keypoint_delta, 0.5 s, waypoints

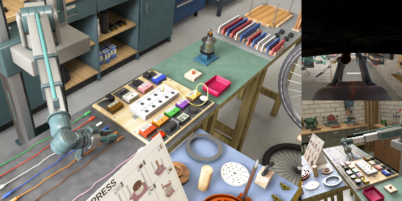R -118 942 927, 61 47 64, -72 1 69, 20. Camera 960, 3 63 77, 100 -5 0

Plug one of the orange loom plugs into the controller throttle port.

R501500500484502514513501486
